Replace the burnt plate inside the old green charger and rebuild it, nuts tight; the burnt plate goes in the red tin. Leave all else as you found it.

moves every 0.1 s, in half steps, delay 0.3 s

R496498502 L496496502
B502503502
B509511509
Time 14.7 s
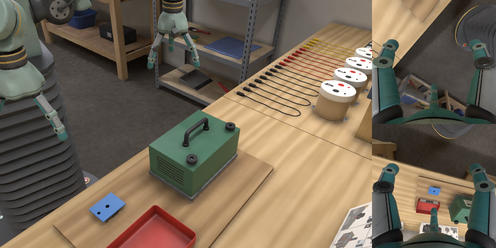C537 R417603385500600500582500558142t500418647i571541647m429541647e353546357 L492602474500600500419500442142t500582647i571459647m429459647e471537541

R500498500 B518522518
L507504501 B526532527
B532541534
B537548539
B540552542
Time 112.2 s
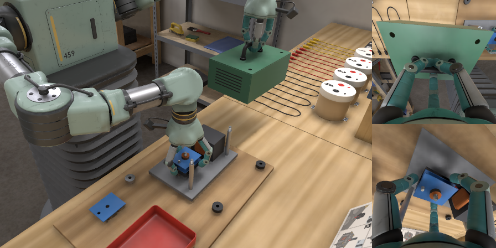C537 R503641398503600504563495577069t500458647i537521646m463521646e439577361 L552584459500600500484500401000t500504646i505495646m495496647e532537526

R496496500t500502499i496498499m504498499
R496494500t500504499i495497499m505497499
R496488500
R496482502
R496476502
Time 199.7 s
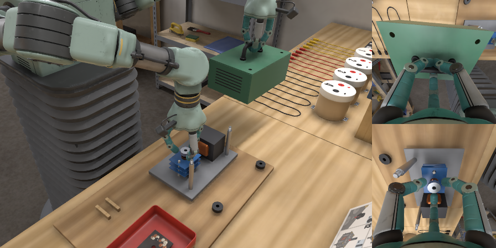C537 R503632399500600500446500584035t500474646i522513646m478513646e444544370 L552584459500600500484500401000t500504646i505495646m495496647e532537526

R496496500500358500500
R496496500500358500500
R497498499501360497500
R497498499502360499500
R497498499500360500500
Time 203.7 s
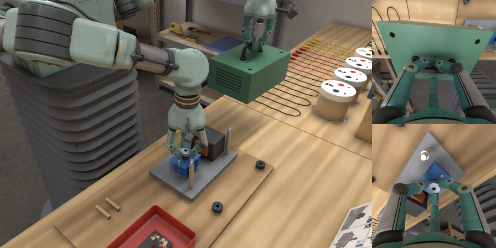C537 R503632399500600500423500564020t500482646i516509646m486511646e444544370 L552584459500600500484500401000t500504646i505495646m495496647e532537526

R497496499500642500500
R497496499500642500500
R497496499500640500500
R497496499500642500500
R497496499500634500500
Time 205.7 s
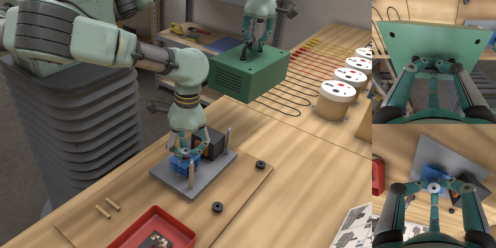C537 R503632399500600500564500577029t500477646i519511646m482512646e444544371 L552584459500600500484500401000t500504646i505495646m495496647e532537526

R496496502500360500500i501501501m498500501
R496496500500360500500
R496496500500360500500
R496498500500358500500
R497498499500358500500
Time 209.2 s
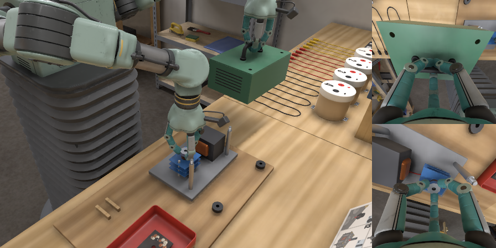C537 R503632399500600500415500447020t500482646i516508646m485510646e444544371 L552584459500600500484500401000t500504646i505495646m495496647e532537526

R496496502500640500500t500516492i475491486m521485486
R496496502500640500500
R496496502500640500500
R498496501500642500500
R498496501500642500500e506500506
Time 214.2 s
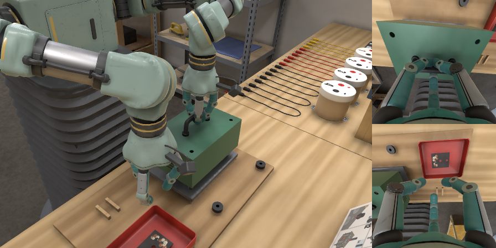C537 R486614351500600500412500453038t500473646i523513646m477513647e417537353 L511613406500600500491500400000t500504646i505495646m495496647e529554474

R496498502500500500500
hold
hold
hold
hold
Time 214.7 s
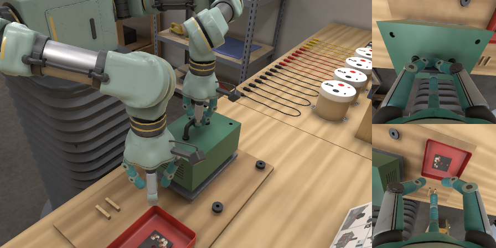C537 R486614351500600500419500441037t500473646i523513646m477513647e417537352 L511615406500600500491500400000t500504646i505495646m495496647e529554474

R500496504 L498494505
hold
L500494504
hold
hold
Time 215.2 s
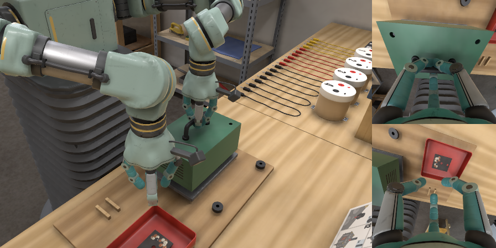C537 R486614351500600500419500441037t500473646i523513646m477513647e417537353 L511615406500600500491500400000t500504646i505495646m495496647e529554475

hold
L497498504
L497502504
L497506504
L499506503
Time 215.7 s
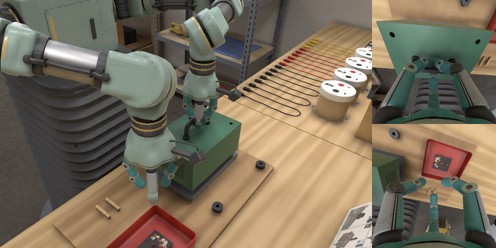C537 R487614351500600500419500442037t500473646i523513646m477513647e417537353 L511615406500600500491500400000t500504646i505495646m495496647e529554475

L499506503
L499504503
L497504504
L497504504
L497504504
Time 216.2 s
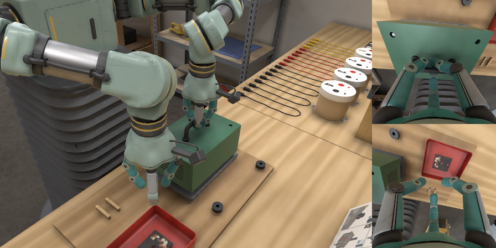C537 R487614351500600500419500442037t500473646i523513646m477513647e417537353 L511617406500600500491500400000t500504646i505495646m495496647e529555475

L499504503
L499506503
L499506503
L498508501
L498506501
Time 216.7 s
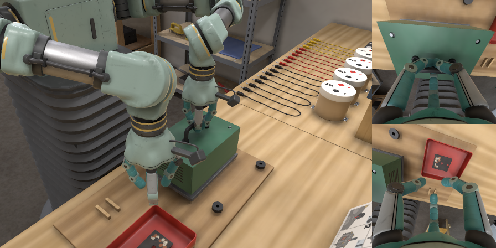C537 R486614351500600500419500442037t500473646i523513646m477513647e417537353 L511619407500600500491500400000t500504646i505495646m495496647e530557475

L498504501
hold
hold
L497502504t500485490i481513486m521513484
Lt500501500i501501500m500501499
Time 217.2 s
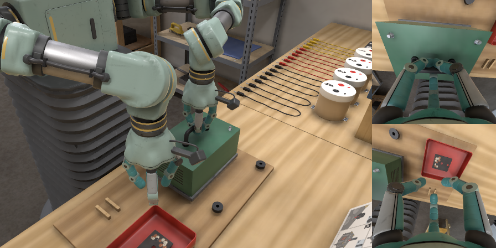C537 R486614351500600500419500442037t500473646i523513646m477513647e417537353 L511621407500600500491500400000t500504646i505495646m495496647e530558475

Lt500509500i508497500m493497499
L499498503t500516500i515492500m487493499
Lt500519500i516491500m484491500
Lm487493500
hold
Lt500503500
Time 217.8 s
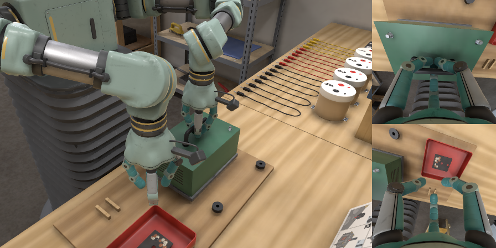C537 R486614351500600500419500442037t500473646i523513646m477513647e417537353 L511621407500600500491500400016t500516647i514491646m487492646e530559475

Li501500500
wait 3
R519498515500490500500 L499454503
R541500526500478500500 L505414502500498500500
R557500535500470500500 L538404503500486500500
R561500538500468500500 L574430503500472500500
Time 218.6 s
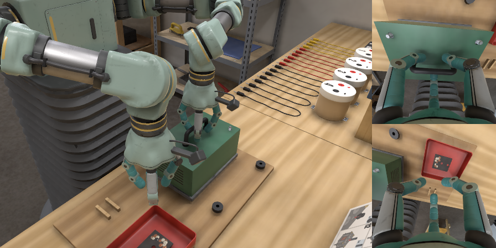C537 R486614351500600500419500442037t500473646i523513646m477513647e417537353 L511621407500600500491500400038t500527647i523486647m476486646e530559475

R560502536500468500500 L608468506500462500500
R562502535500466500500 L620490504500458500500
R562502535499466498500 L624506506500458500500
R562500535499468498500 L621512505499458498500
R560500536499468498500 L617516507499458498500
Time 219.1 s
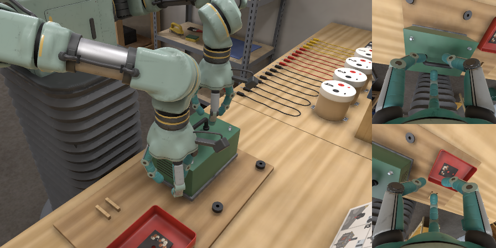C537 R497614357500600500432500427038t500473646i523513646m477513647e428539358 L521607407500600500504500400038t500527647i523486647m476486646e529549477

R557500535500468500500 L608522508501456497500
R557508535500466500500 L590534506501456497500
R555514532500468500500 L568552504501458497500
R549530528499468498500 L542572502499458498500
R539542522499472498500 L522582502499452498500
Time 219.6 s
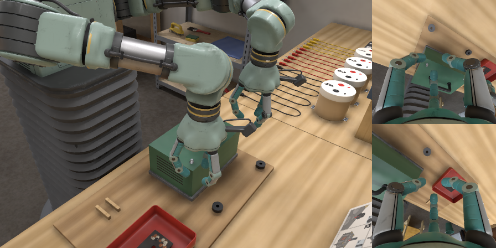C537 R512615364500600500454500411038t500473646i523513646m477513647e444544370 L550611408499600500538500408038t500527647i523486647m476486646e529553475

R525556516499476498500 L505562502499430498500
R512562510500480500500 L498532501499406498500
R503566505500484500500 L496506500499388498500e498528492
R497568504499486498500 L496496500500382500500
R494568501499488498500 L496498502500378500500
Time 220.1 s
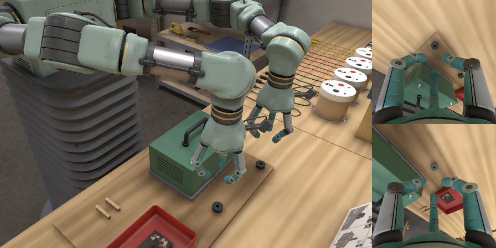C537 R522624369500600500474500404038t500473646i523513646m477513647e452554377 L558626408500600500571500430038t500527647i523486647m476486646e530563474

R494566501499490498500 L496500502500382500500
R496556500 L496526502500404500500
R496542500 L496552502500430500500
R496524500 L496574502500448500500
R495512503 L496578500500456500500
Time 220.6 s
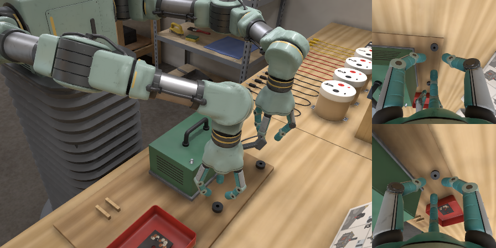C537 R523637370500600500483500402038t500473646i523513646m477513647e453562377 L558626408500600500600500500038t500527647i523487647m476486646e530566474

R495504503 L496564500500470500500
L494546501
L496524502
L496514502
hold
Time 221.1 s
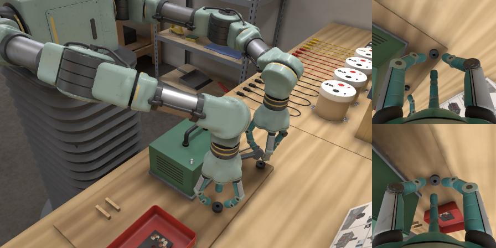C537 R523644370500600500484500401038t500473646i523513646m477513647e454566378 L558641408500600500590500543038t500527647i523487647m476486646e529577473

hold
hold
hold
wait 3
R493496499 L494496501
hold
